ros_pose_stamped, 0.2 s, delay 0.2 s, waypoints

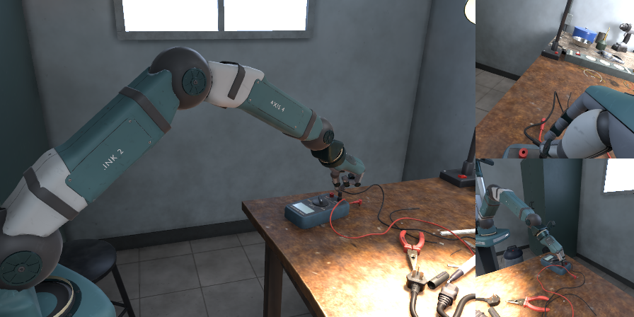R 748 -277 80, 34 25 -90, 59 -81 0, 0, tips 15 40 124, 16 54 126, 7 43 75. Camera -156 -484 485, 81 47 -35, 50 -86 0
pose: {position: {x: 0.7484, y: -0.2770, z: 0.0796}, orientation: {x: -0.928, y: -0.301, z: -0.208, w: 0.068}}
gripper: {position: 0.0000}
thumb: {thumb_x: 0.0153, thumb_y: 0.0397, thumb_z: 0.1244}
index: {index_x: 0.0165, index_y: 0.0543, index_z: 0.1257}
middle: {middle_x: 0.0066, middle_y: 0.0435, middle_z: 0.0746}

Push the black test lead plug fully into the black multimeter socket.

pose: {position: {x: 0.7484, y: -0.2770, z: 0.0735}, orientation: {x: -0.928, y: -0.301, z: -0.208, w: 0.069}}
gripper: {position: 0.0004}
thumb: {thumb_x: 0.0162, thumb_y: 0.0526, thumb_z: 0.1207}
index: {index_x: 0.0183, index_y: 0.0412, index_z: 0.1221}
middle: {middle_x: 0.0066, middle_y: 0.0435, middle_z: 0.0715}
